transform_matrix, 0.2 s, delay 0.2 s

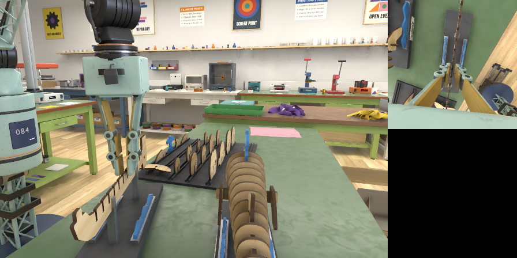R 877 -359 151, 1 1 -100, -96 -26 -1, 16. Camera 1202 -857 363, -29 93 -22, 95 30 0
matrix: 0.264 -0.964 0.010 0.877 -0.965 -0.264 0.009 -0.359 -0.006 -0.012 -1.000 0.151; gripper: 0.016

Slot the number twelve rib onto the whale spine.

matrix: 0.260 -0.966 0.008 0.878 -0.966 -0.260 0.008 -0.315 -0.005 -0.010 -1.000 0.207
